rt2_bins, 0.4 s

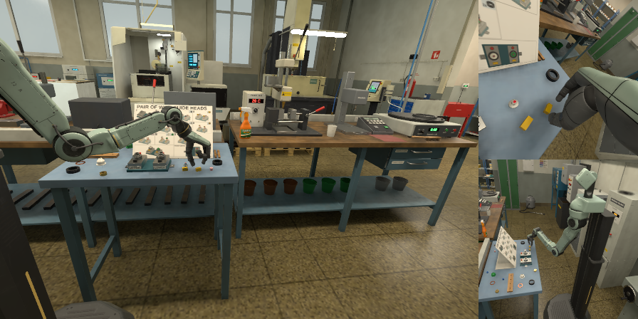R 399 -538 910, 0 1 -100, 42 -91 -1, 19, tips 19 30 149, 20 83 150, 8 52 90, -13 49 80. Base. Camera -602 -560 1320, 92 -16 -37, -15 -99 5

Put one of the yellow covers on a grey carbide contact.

0 128 126 121 128 128 129 213 128 128 128 128 128 128 128 128 128 128 128 128 128 128 128
